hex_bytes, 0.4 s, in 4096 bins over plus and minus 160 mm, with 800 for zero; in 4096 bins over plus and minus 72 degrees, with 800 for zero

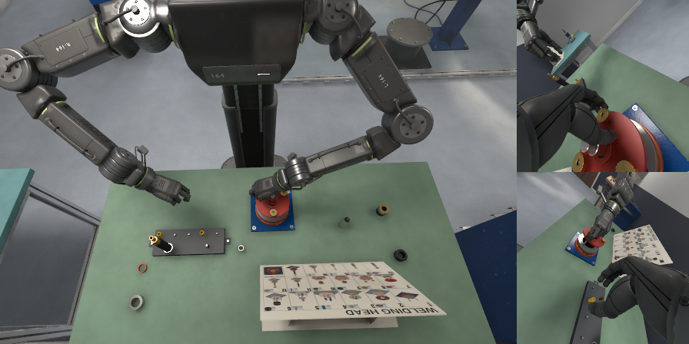R -265 733 303, 0 100 0, 97 0 -24, 37, tips 12 15 105, 20 64 105, 5 64 106, -9 34 55, -18 33 50. L 1 821 345, -1 100 0, 100 1 3, 36, tips 12 -16 105, 20 -64 105, 5 -65 106, -8 -34 55, -17 -33 50. Base. Camera 936, -2 89 46, 100 2 0

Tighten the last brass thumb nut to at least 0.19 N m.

8048077FD8008008008B68008008008008008008008008008008008008008008007D975D801800800800AFD8008008008008008008027F97F2800800800800800800800800800
